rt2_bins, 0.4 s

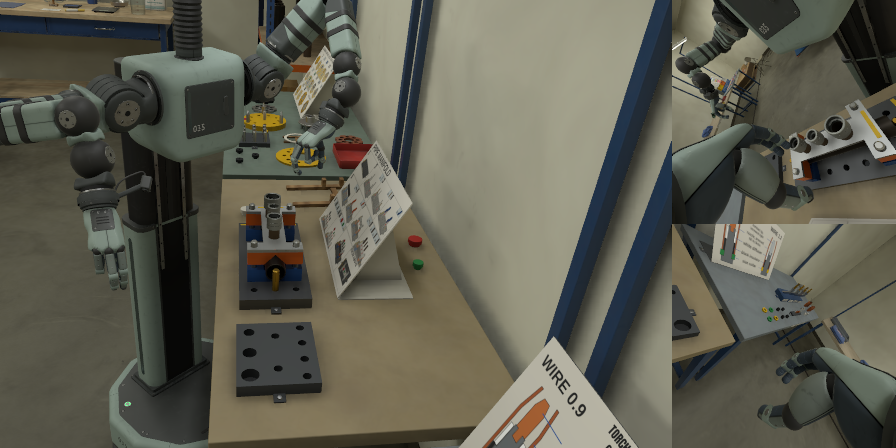R 407 -430 250, 0 0 -100, 90 -43 0, 40, tips 13 13 105, 20 66 106, 6 65 105, -9 34 55. L 328 139 278, 5 2 -100, 22 97 3, 52, tips 12 -7 105, 20 -72 106, 6 -72 105, -8 -34 55. Base. Camera 1191 -842 808, -54 70 -46, 76 65 8

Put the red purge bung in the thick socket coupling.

0 128 129 128 128 128 128 127 128 128 128 128 128 128 128 128 128 128 128 128 161 197 141 132 129 174 89 128 128 128 128 128 128 128 128 128 128 128 128 128 128 128
